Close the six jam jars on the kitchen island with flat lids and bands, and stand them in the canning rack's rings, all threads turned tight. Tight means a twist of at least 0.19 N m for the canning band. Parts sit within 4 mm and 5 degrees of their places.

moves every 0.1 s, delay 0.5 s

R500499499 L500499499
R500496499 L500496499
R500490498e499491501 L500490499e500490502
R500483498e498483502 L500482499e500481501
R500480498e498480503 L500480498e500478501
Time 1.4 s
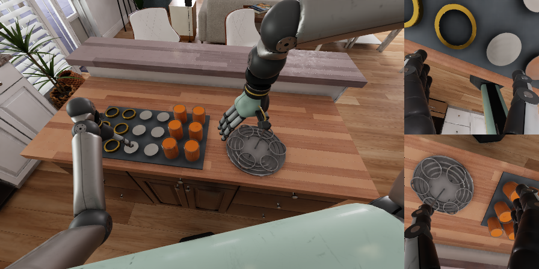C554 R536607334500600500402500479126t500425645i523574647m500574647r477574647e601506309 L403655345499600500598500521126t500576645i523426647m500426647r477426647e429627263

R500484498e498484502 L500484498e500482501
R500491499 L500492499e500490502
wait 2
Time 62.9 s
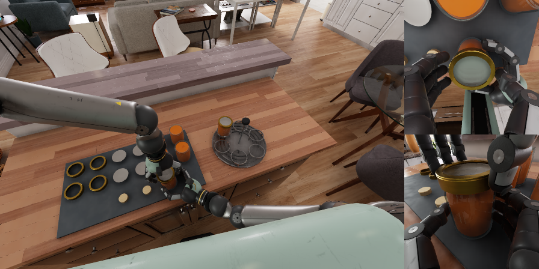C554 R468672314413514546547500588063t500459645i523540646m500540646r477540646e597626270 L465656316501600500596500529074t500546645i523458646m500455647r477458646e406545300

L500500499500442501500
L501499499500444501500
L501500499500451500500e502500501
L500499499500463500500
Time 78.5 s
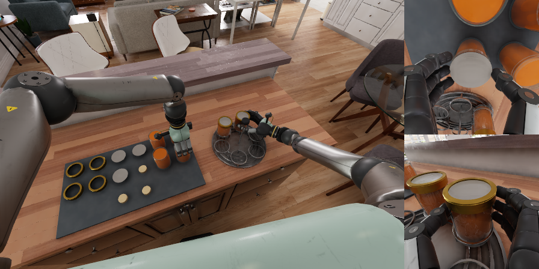C554 R554666394418514555556500583063t500459645i523541647m500539646r477540646e614602291 L478656350499600500462500593063t500540645i523463646m500460646r477464646e427554307

Rt500497500i500505500m500505500r500505500 L500499499500499500500t500505500i500495500m500495500r500495500
R501498497t500494500i500506500m500506500r500506500 L499498499500498500500t500508500i500491500m500492500r500490500
R508497492i500505500r500505500 L495490497t500509500i500489500m500491500r500489500
R516496484t500497500i500501500 L488481494i500492500m500495500r500491500
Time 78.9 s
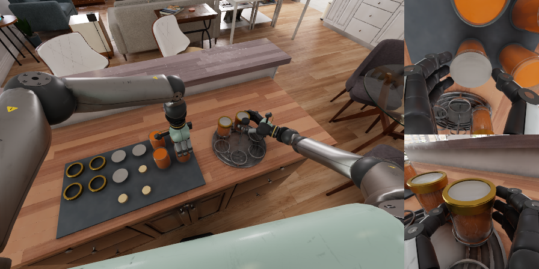C554 R554666394417514555555500583067t500456645i523542647m500541646r477541647e614602291 L478656350499600500460500592065t500541645i523462646m500458646r477464646e427554307

R519494472500499500500m500501500e519490486 L473480488500499499500
R516492461e525486480 L457485482500497500500e461479488
R503491449501499500500e528483474 L444491478500492500500e453480482
R489490442501498500500 L439495475500488500500e447491476
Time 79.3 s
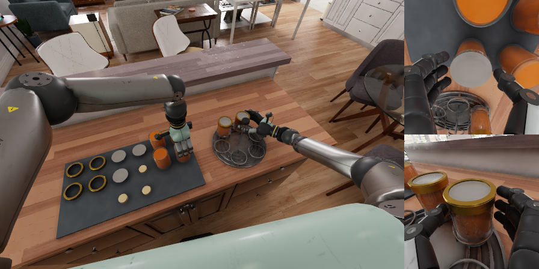C554 R555666393417514554555500584074t500453645i523547647m500545646r477546647e614602291 L478656349499600500458500591075t500546645i523456647m500453647r477457647e427554307

R477490440 L436499474500486500500e446498471
R467492444500498501500 L436502475500485500500e450500468
R457496453500498501500 L439507477499485500500e455503467
R448500461 L439513477499485500500e458509464
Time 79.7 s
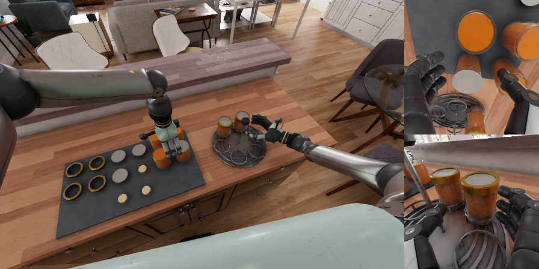C554 R562663380417514554554500584078t500451645i523547647m500547646r477547647e623597284 L464648344499600500455499589083t500551645i523451646m500450647r477450647e414547303

R441503471 L440519477500485500500e462515462
R437505479 L442522476500485500500
R436506483 L443523476500486501500
R437510483 L443524477500487501500
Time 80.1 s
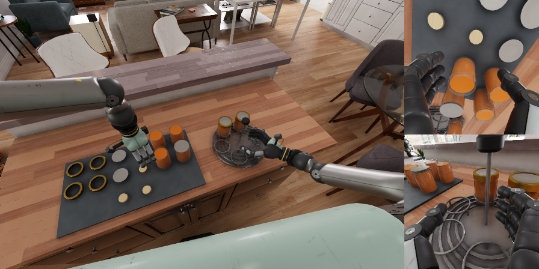C554 R552660356416514552552500585078t500451645i523547647m500547646r477547647e634588274 L437649334500600501436499577083t500551645i523451646m500450647r477450647e391545291

R441512484500501500500 L447525478500491500500
R449513486500502500500 L454524481500495500500e487509475
R462512489500502500500 L468521486e494506487
R476509493 L483516492
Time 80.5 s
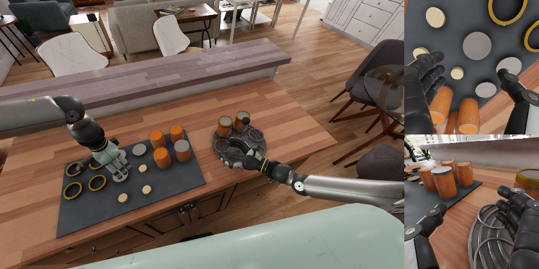C554 R526661344415514551552500585078t500451645i523547647m500547646r477547647e631594274 L412657323500600500421500561083t500551645i523450646m500450647r477450647e375550274

R490505496 L494508497
L499502499
hold
R501499499
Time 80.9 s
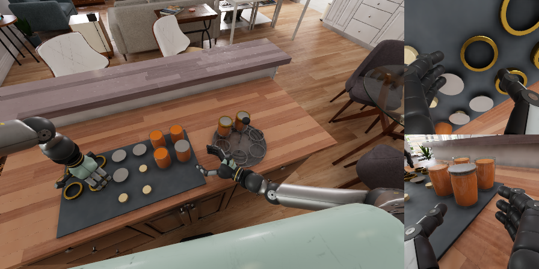C554 R502667338416513553553500585078t500451645i523547647m500547646r477547647e620609274 L391668314500600500414500551083t500551645i523450646m500450647r477450647e367555260

hold
L501499499
R501500500 L502499499
R502500500 L503499500
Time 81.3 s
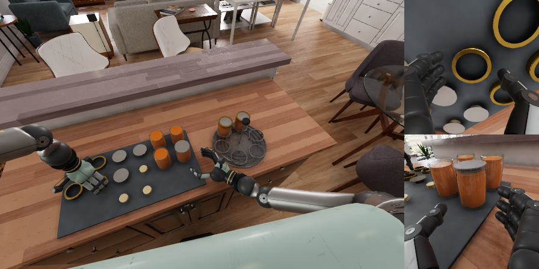C554 R498670337417514553554500584078t500451645i523547647m500547646r477547647e614614273 L387673313500600500414500551083t500551645i523450646m500450647r477450647e366557258

L503499500
hold
hold
L501500499t500498500i500501500r500501500
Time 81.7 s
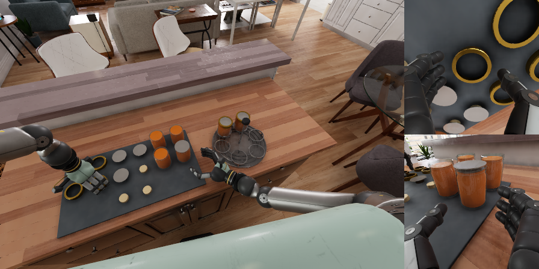C554 R498670337417514553554500584078t500451645i523547647m500547646r477547647e614614274 L387673313500600500414500551083t500551645i523450646m500450647r477450647e366557258

L500505500t500494500i500504500m500504500r500504500
L499511501t500491500i500508500m500507500r500508500
L500513501t500489500i500510500m500511500r500510500
L501511500i500512500m500512500r500512500
L500506499i500511500m500512500r500511500
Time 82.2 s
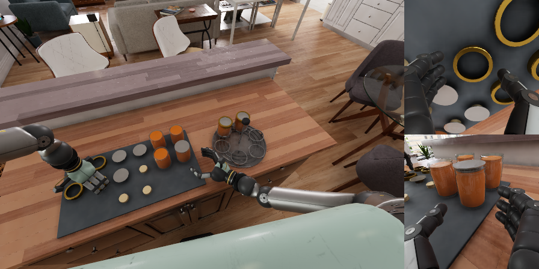C554 R498670337417514553554500584078t500451645i523547647m500547646r477547647e614614274 L388673314499600500414500551083t500551645i523450646m500450647r477450647e366557258

Lt500498500i500502500m500504500r500502500
Lt500488498i500503499m500508499r500503499
R499500500 Lt500479496i500506499m500512499r500506499
R493502504 Li500507499r500507499
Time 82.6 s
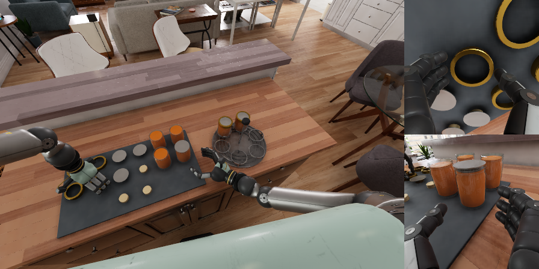C554 R498670337417514553554500584078t500451645i523547647m500547646r477547647e614614274 L388677314500600500414500551071t500544645i523457646m500456647r477457646e367559260

R486504508 L501498499t500475495i500513498m500519498r500513498
R481504511 L503490499i500514498m500520498
R479504512e482511512 L506480501500499500500r500513498
R479502513e481510513 L518471506500496500500e501487505
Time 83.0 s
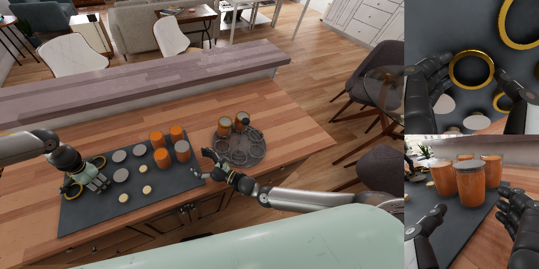C554 R498670337417514553554500584078t500451645i523547647m500547646r477547647e614614274 L388678314499600500414500551068t500544645i523463647m500458647r477463647e367560261

R479500514e481508511 L530464511500490500500e505485513
R482500513e482506510 L539461514500477500500e509487518
R486500509 L544461515500464500500e512490524
R492499505 L548464517500456501500
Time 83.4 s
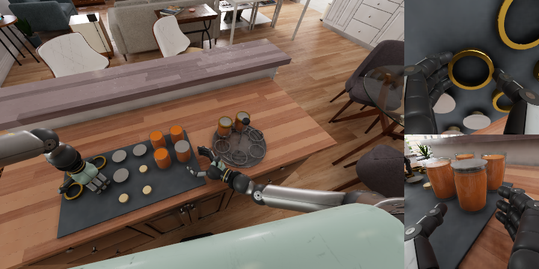C554 R493672340416513553554500584078t500451645i523547647m500547646r477547647e609617275 L388677314500600500414500551065t500541645i523464646m500458647r477465646e367559260

L550471517500453500500
R501500499 L552480517499451500500
L553487518499450500500e531497539
L554494519500451500500e538487539
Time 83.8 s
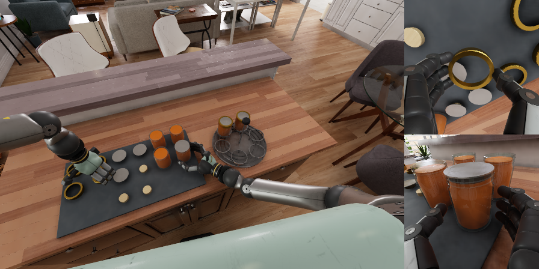C554 R483672346416513553554500584078t500451645i523547647m500547646r477547647e602620280 L399662319500600500406500534065t500541645i523464646m500458647r477465646e368553264

L554498520500451500500e541486538
L555499520500451500500e544494535
L556499519501452500500e548497532
L557499519501454500500e551500529
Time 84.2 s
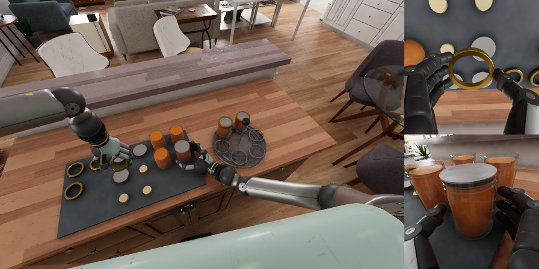C554 R481673347416514553554500584078t500451645i523547647m500547646r477547647e599621281 L421650327500600500406500466065t500541645i523464646m500458647r477465646e377552276

L557500520501459500500e550507526
L553502518500473500500e548512522
L546503515500487500500e546510516
L534504511e536507510
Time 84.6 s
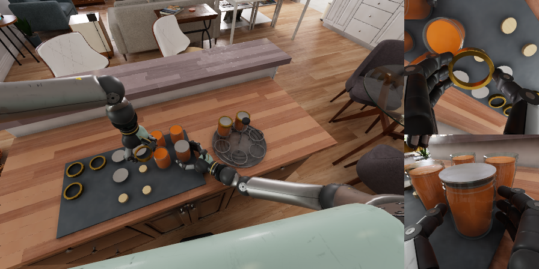C554 R481672347417514553554500584078t500451645i523547647m500547646r477547647e599621281 L444648336500600499454499411065t500541645i523464646m500458647r477465646e394547293

L521503507
L509502502
L502499499501500499500
hold
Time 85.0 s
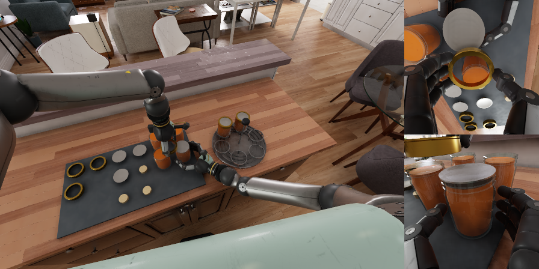C554 R481673347416513553554500584078t500451645i523547647m500547646r477547647e599621281 L468649346500600499510499400065t500541645i523465646m500458647r477465646e415550304

hold
hold
hold
hold
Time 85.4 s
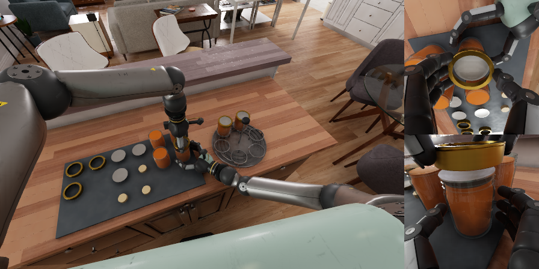C554 R481672347416513553554500584078t500451645i523547647m500547646r477547647e599621281 L479650350500600499514499401065t500541645i523465646m500458647r477465646e426551307

hold
L497500499
hold
L498499498
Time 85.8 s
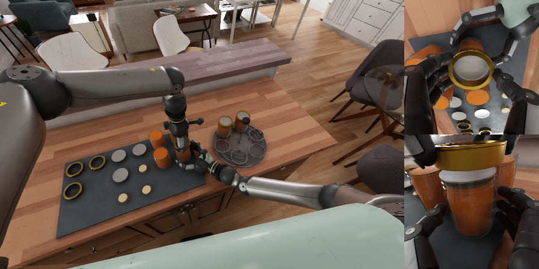C554 R481672347416514553554500584078t500451645i523547647m500547646r477547647e599621281 L479650350500600500514500401065t500541645i523465646m500458647r477465646e426551307

hold
hold
L499500498
L498502497
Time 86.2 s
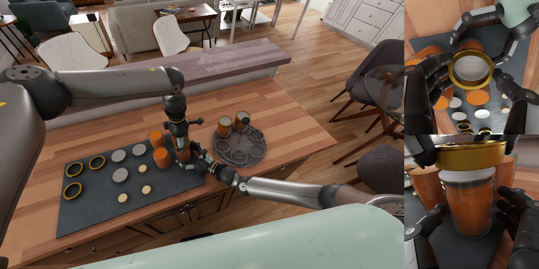C554 R481672347416514553554500584078t500451645i523547647m500547646r477547647e599621281 L479650350500600500514500401065t500541645i523465646m500458647r477465646e426551307

L498503497
L499503498
hold
hold
